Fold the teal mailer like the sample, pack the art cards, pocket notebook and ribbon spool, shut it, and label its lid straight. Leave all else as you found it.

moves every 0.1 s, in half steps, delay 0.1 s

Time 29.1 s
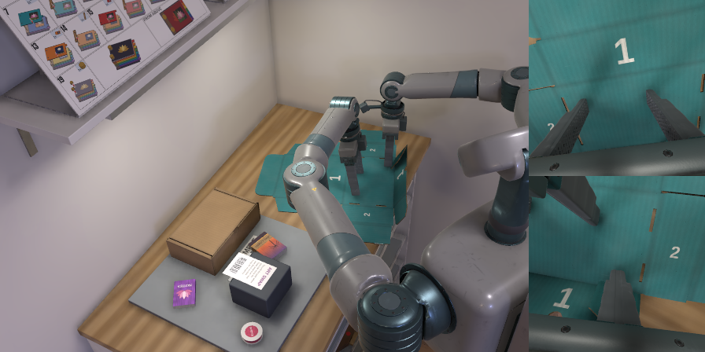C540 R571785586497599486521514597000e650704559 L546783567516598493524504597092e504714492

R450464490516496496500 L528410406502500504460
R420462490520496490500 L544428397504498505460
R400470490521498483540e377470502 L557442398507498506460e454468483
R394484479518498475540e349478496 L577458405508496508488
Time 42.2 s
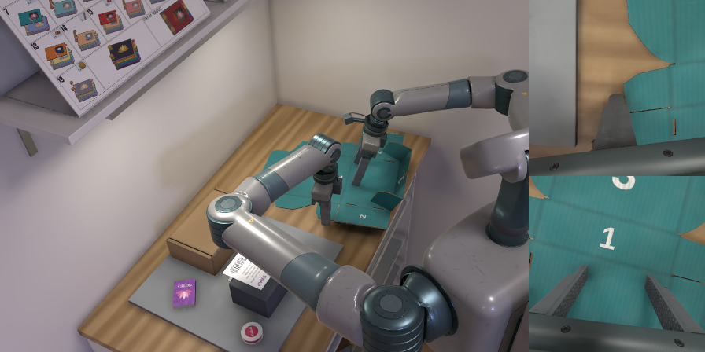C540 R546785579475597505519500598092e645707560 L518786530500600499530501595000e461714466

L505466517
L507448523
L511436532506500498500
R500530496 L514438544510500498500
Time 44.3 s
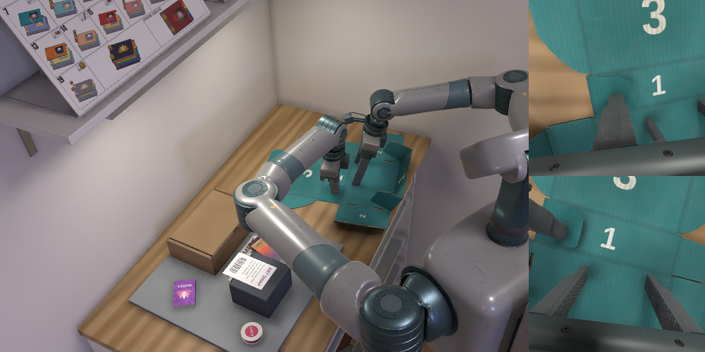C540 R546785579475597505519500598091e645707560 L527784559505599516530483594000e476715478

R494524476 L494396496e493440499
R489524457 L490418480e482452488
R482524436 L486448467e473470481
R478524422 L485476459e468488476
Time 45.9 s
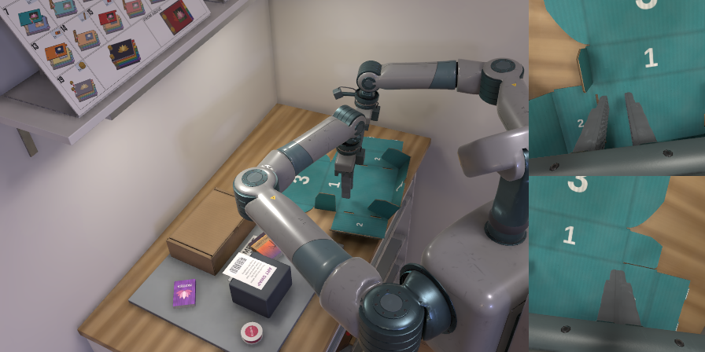C540 R547771592489599501526502597000e633697560 L536776547500600507530494595040e478708480

R488528600498508486500 L526554485e530532515
R489528583501508487500 L510540492e513528505
R494518552 L501536493
L501534491
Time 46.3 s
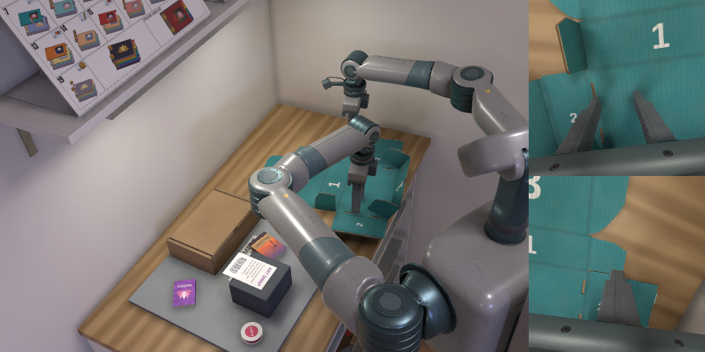C540 R545774610497600499530502595000e614701557 L542786544497600501530500595052e484712483

hold
R499504503502500499500 L501534491
hold
hold
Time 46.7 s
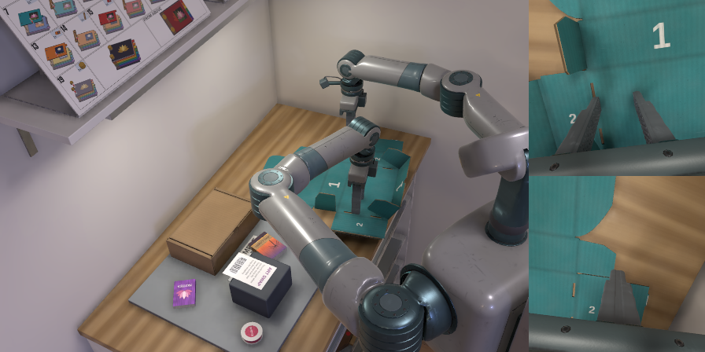C540 R545775613499600500531500595000e609702556 L542786544497600501530500595052e485713483

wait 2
R502498499
hold
L501514493
L502490495
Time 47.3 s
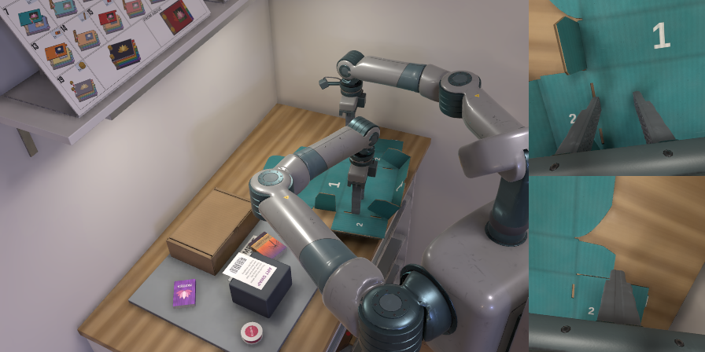C540 R544775613499600500531500595000e608702556 L542786544497600501530500595052e485713483

R501508508 L503482507
R506522519 L506482524500502500500
R508538518 L505494528
R507552512 L503514518
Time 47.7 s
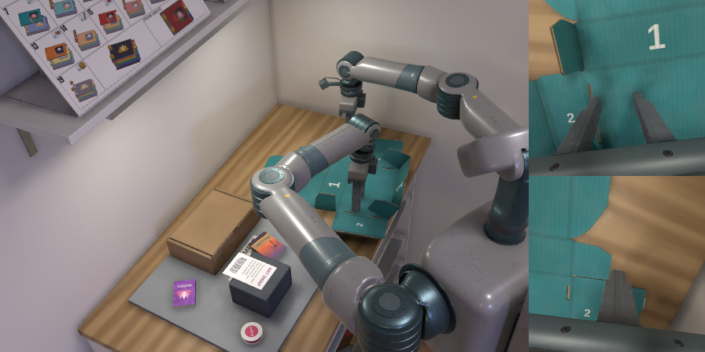C540 R545778615499600500531500595000e607703556 L543784547497600501531500595052e486712484

R502556504 L500528504
R498548496 L498532496
R497534488 L500528494
R495518483
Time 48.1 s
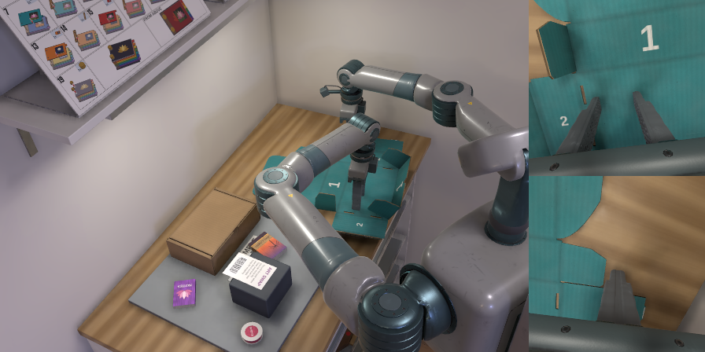C540 R545786616499600500531500595000e604709555 L543786548497600501531500595052e488713485

R493506477
R492502471
R491490473
R493472479e503480503
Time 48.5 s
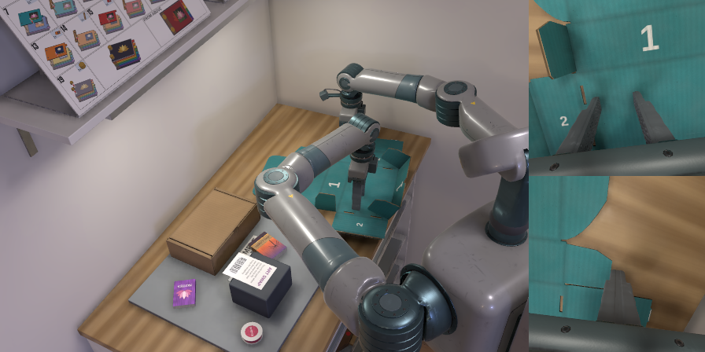C540 R544786614500600501531499595000e607709556 L543786548497600501531500595052e488713485

R492454475 Le502514499
R489438468
R486436456492500501500
R480442443486500504500
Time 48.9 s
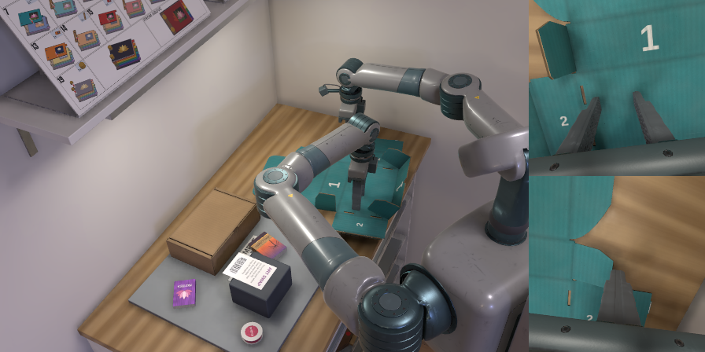C540 R544779612500600502532498595000e609704557 L543786548497600501531500595052e487713485

R477456429481500506500
R473468416476500506500
R470492408476500506500
R472506412477500507500 L498528494
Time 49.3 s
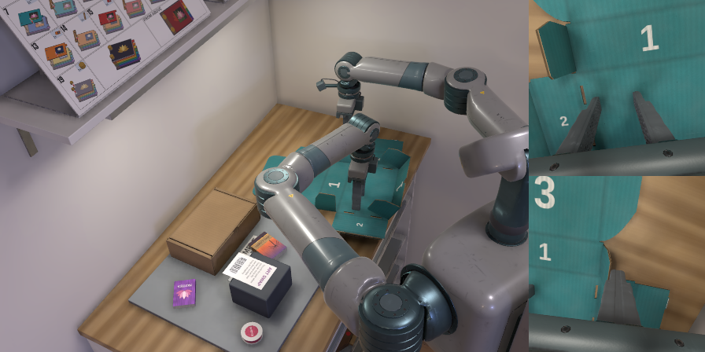C540 R540772602497600493531507595000e611700557 L543786548497600501531500595052e488713485

R472528418481500506500
R476548428
R480560443e501530502
R487566458498500501500
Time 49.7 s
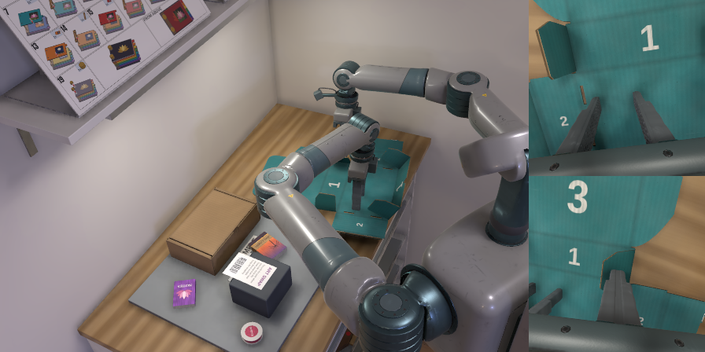C540 R536777589494599484531517593000e613703557 L543786548497600501531500595052e488713485

R492552475
hold
hold
hold
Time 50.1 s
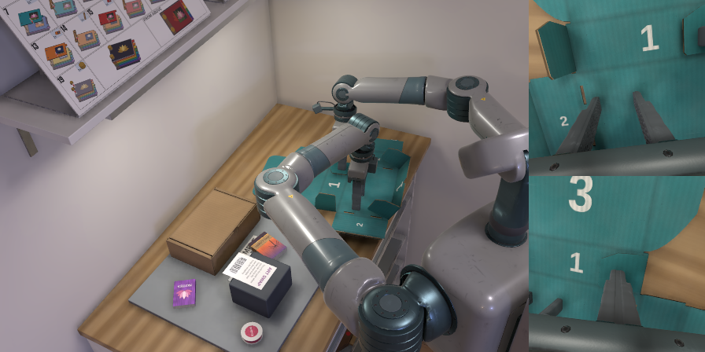C540 R535784585494598484531517593000e614707558 L543786548498600501531500595052e488713485

R501470502499510498500
R502436506498524496500
R505418513499556492500
R510424520499586487540e502452499
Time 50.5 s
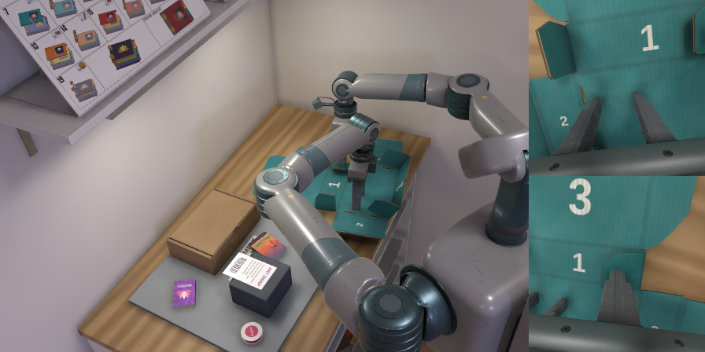C540 R535779586494599484538517591000e614706558 L543786548498600501531500595052e488713485

R513438527498608486540e502454499
R517448534498618484540
R519456540497622482540
R521470541497624482540
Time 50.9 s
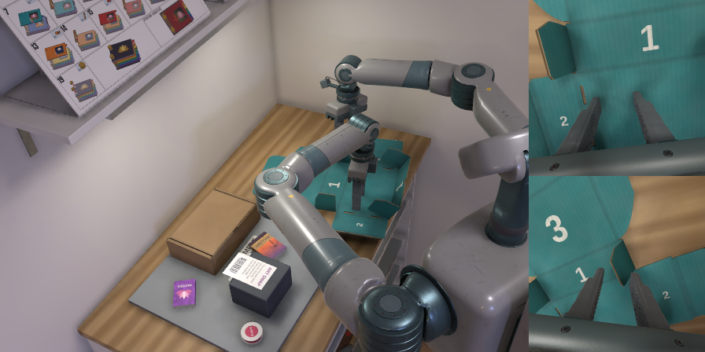C540 R537769590493599487583513555055e616698558 L543786548498600501531500595052e488713485

R518498532497624482540
R513530521499620483531e489506500
R505564507498596486500e487522499
R505582496500568489500e494532500
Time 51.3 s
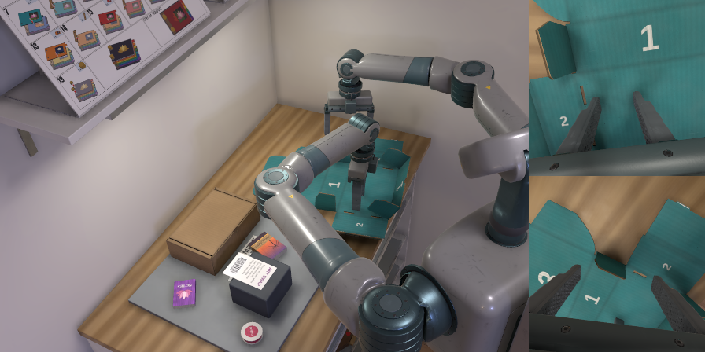C540 R540769595495599489600504491112e615696557 L543786548498600501531500595052e488713485

R515562489500538494500e506524504
R531528485500518494500
R541486485498506490500
R543462484496502486500
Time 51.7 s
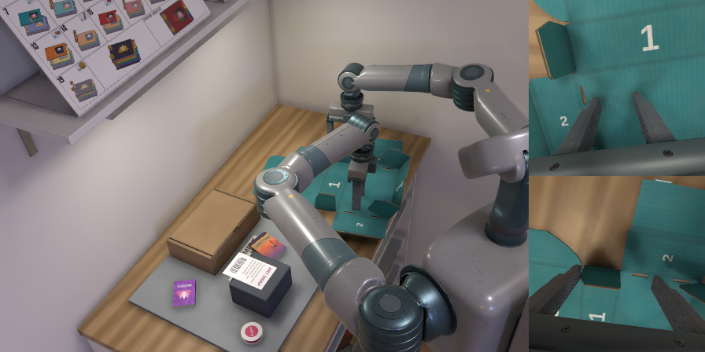C540 R543778594497599490595500469113e617699558 L543786548498600501531500595052e488713485

R550454484494500481500
R555452481493500477500
R561460479490500476500
R562468478490500476500
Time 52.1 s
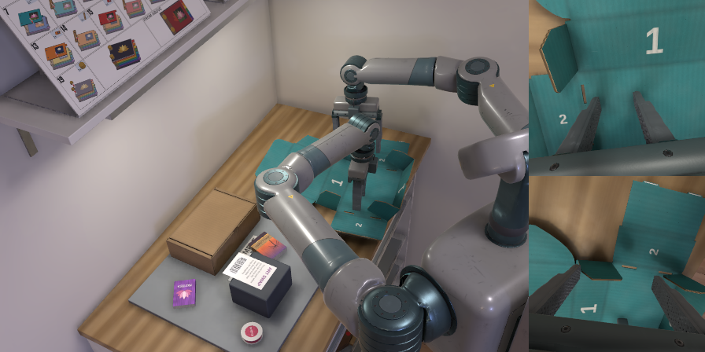C540 R549771592506599488594491468114e619695558 L543786548498600501532500595052e488713485

R562482478492498482500
R562494478494498485500
R559508480
R554518484
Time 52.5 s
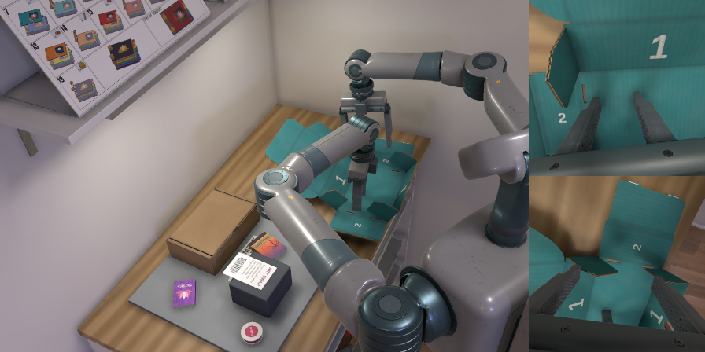C540 R557766589512598486594484469114e623691558 L544786548498600501532500595052e488714485

R542528487497500499500
R531536491500500504500
R519540494500500506500e530512505
R509544496500500504471e517518504
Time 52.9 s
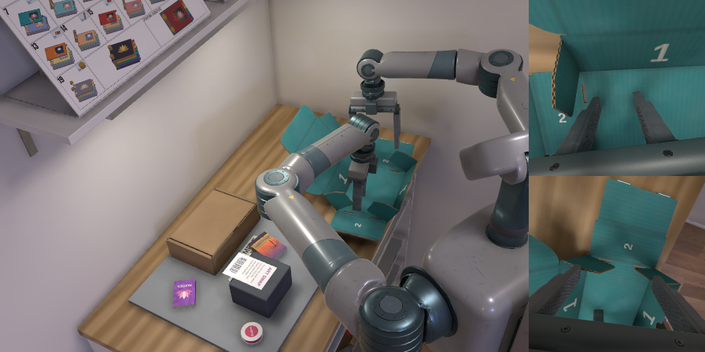C540 R562766587506599488594490468113e632691559 L544786548498600501532500595052e488714485

R502550499501500508500e517520504
R497554499503498512460e528530504
R497550499501498508470
hold
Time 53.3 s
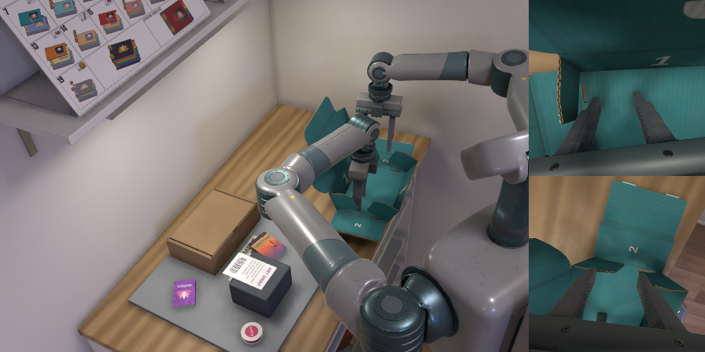C540 R562768588496600492595501468053e640691559 L544786548498600501532500595052e488714485

hold
R497538497 L497522497
L497486497503498501500
L499442492504498500500e485458495
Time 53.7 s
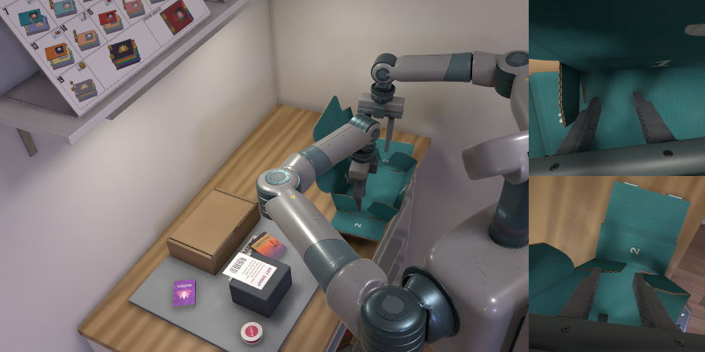C540 R562768588494600493595504468051e642692559 L544786548498600501532500595052e488714485

L499400487506498498500
L500374478506498498460
L491396447505500496460
R500538489493498494500 L482430416505500496460
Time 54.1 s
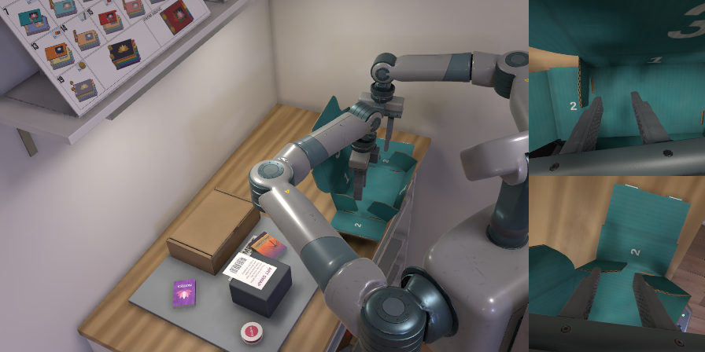C540 R561768589494600493595504468052e642693559 L543772546498600504531497595030e485706484

L473464390505500496486
L469484374505500496500
L468496368505500496500
L468502366e412502429
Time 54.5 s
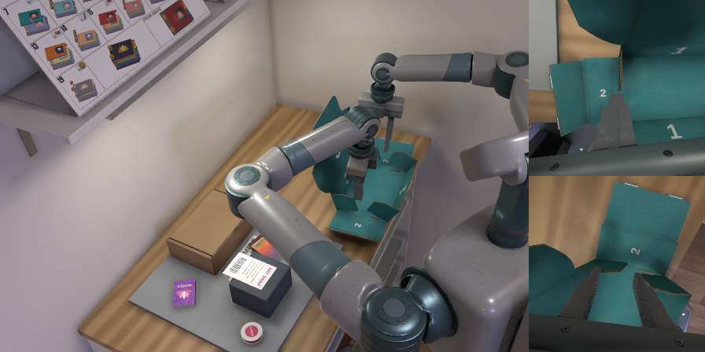C540 R561768589493599492595504468052e643693559 L540765529500600508531493595000e472702476

L467504364502500495500e417502426
L468508368502500495500
L472528382502500495500
L477546403503500497500
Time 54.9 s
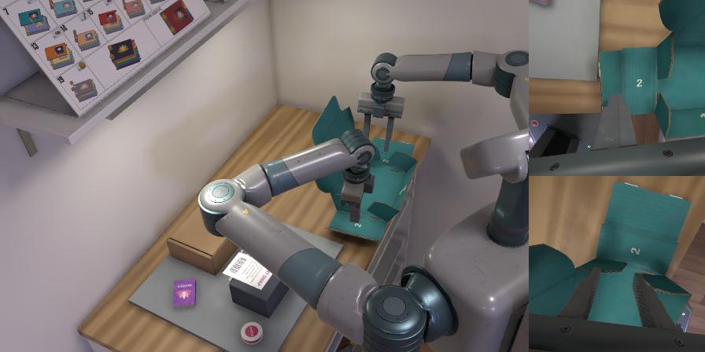C540 R561768588493599492595504468052e643692559 L535765508502599511531489594000e459702464

L484544437501500497500
hold
hold
hold
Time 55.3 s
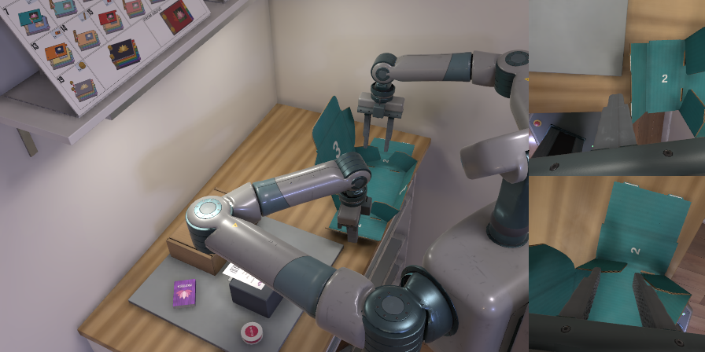C540 R561768588493599492595504468052e643692559 L533771498504599512531487594000e452706457

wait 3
L498502501
L497502503
hold
L497502503
hold
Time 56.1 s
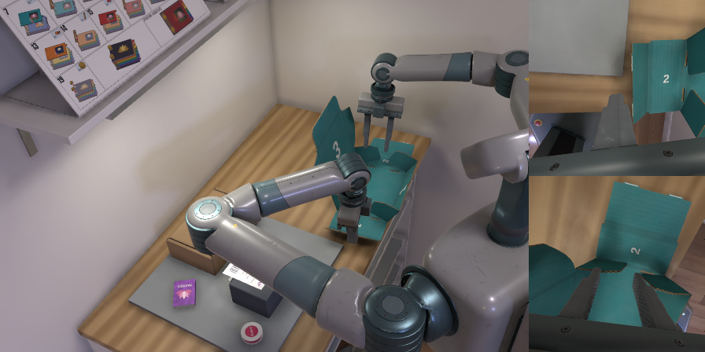C540 R561768588493599492595504468052e643692559 L533771498504599512531488594000e452707457

L498502501
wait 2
R501532493491498484500
R502526490487500473500
R506518489483502466500
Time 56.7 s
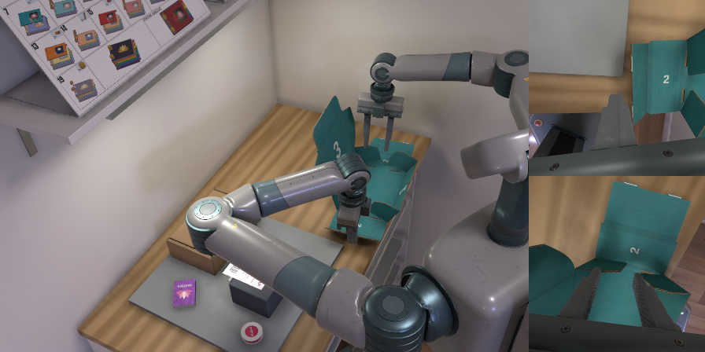C540 R562768588495599491595501468052e642692559 L533772498504599512531488594000e452707457

R509514485483502464507
R520512481486504471500
R531512476490504482525
R541512474498504494500
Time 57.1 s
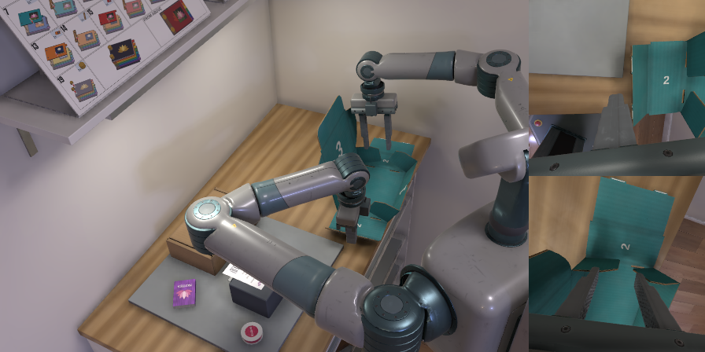C540 R563767587511598484593485466068e632691559 L532772498504599512531488594000e452707457

R543522473500502500525
R533516480
R520522485497500499500
hold
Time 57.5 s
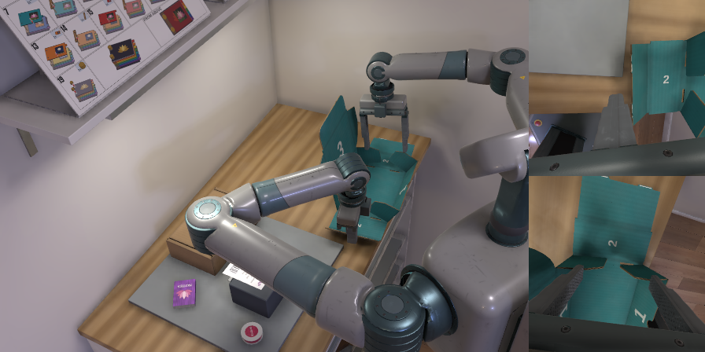C540 R569767584508599486592487463105e639690559 L533772498504599512531488594000e452707457

hold
hold
hold
R505522496502498504500
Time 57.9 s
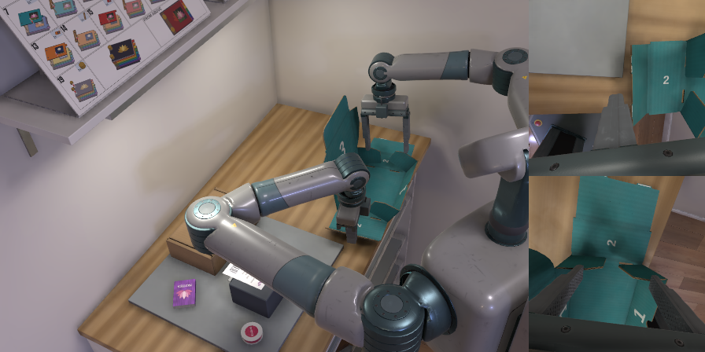C540 R569767584508599485592488463105e641690559 L532772498504599512531488594000e452707457

R503530497506498515495
R499534498507498517500
R493534499504500514478e522516500
R489540500503500512500
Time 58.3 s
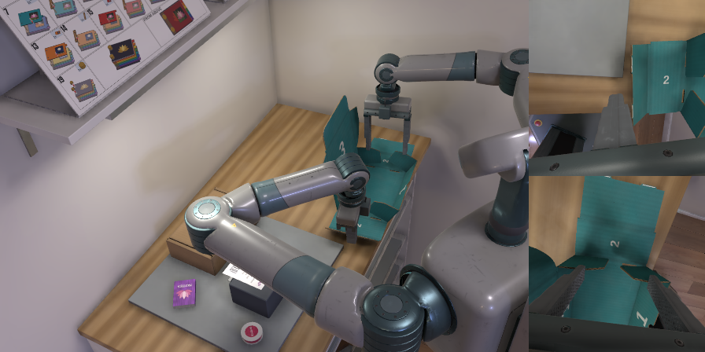C540 R569768584501599489593495463087e646691559 L532772498504599512531488594000e452707457

R486538502505500511478
R489538500503500507500
hold
hold
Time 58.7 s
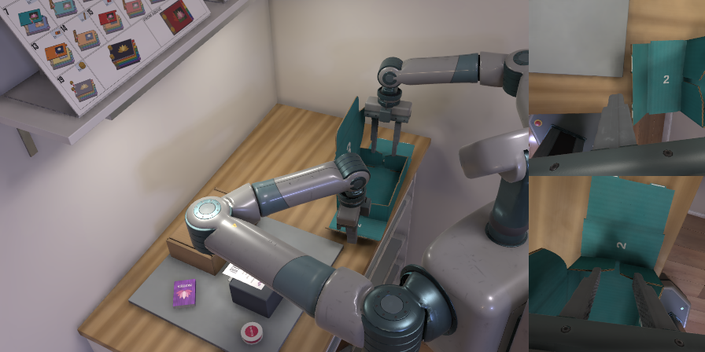C540 R567770585495599491593501463051e648692559 L533772498504599512531488594000e452707457

hold
hold
R499528498 L491550499502512499500
R499530498497500499507 L486592502504522498500
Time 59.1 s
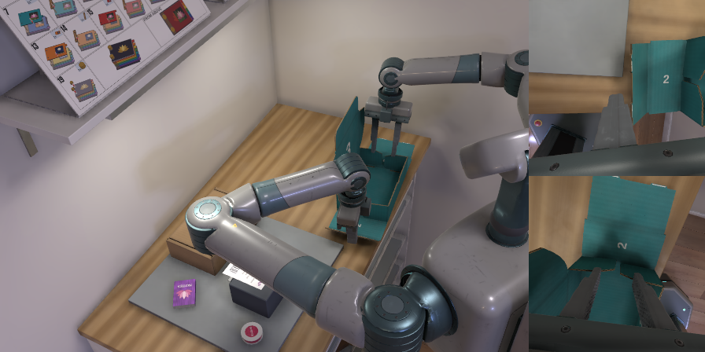C540 R567770585494599492593502463051e649692559 L533772498504599512531487594000e452707457

L489590515511522495500
L501554534520514491500
L518512558528506488500
L529486570531502487514
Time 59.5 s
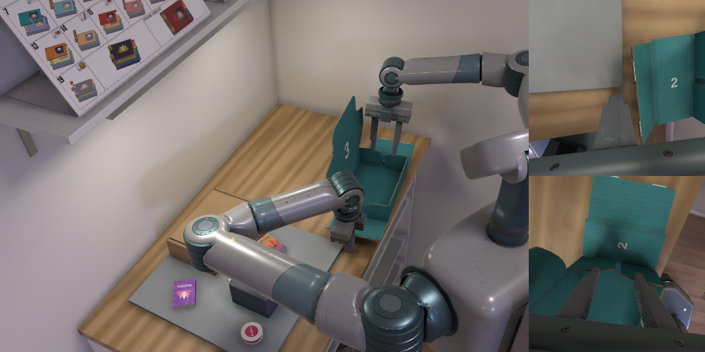C540 R567770585493599492593503462054e649692558 L531784501508598518540480589000e450717453

L528464556531500485500e494504490
L521448535527500487540
L521440530520500490538
L531438543513500495524
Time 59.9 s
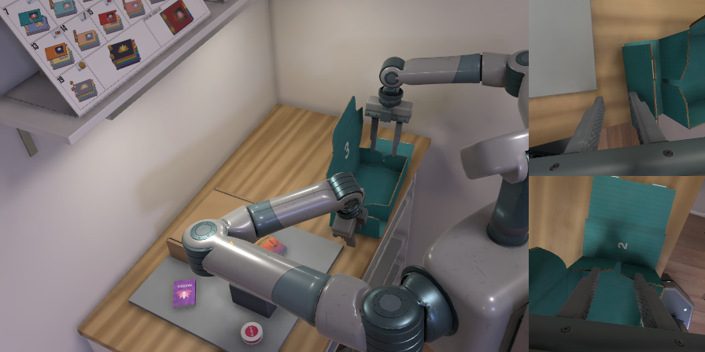C540 R567770585493599492593503462054e649692559 L535778509515593533538464585051e449718451

L545450566507500497500
L554466583
L560484596
L560496601e574490578
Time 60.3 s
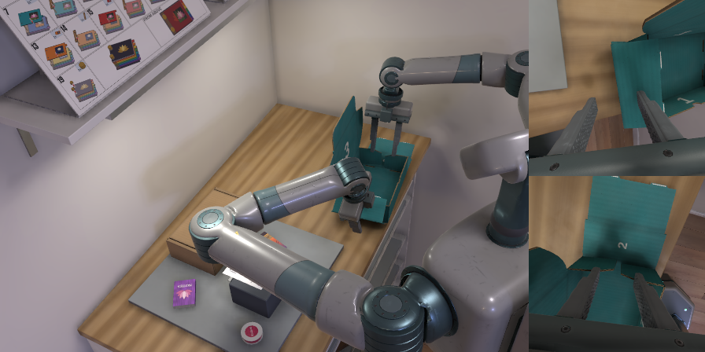C540 R567770585493599492593503462054e649692559 L542771519516591537538460583064e453715457

L554506588495500513500e586476586
L544514568487500527489
L531526543477498542500
L517536521470494552495
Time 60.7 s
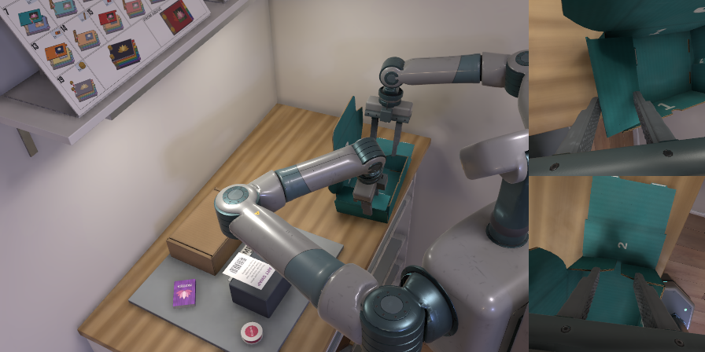C540 R567770585493599492593503462054e649692559 L550772532509594533541466585053e466712471

L506542504466492553500
L497544493468490553490
L491540484478492542500
L490536480491494530484
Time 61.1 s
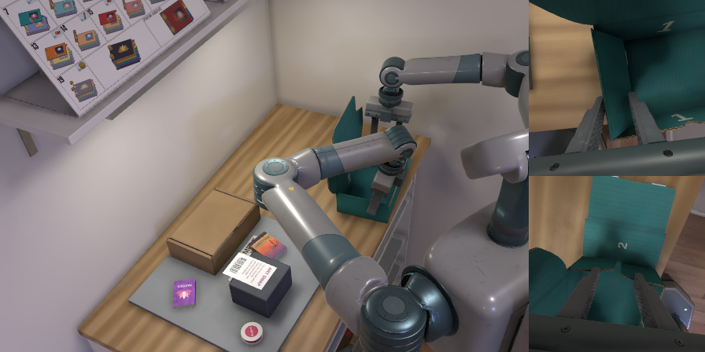C540 R567770585493599492593503462054e649692559 L552778533480597516542494590038e487706485

L488526481499498518500
L489522485501500508490
L490516487501500502485
hold
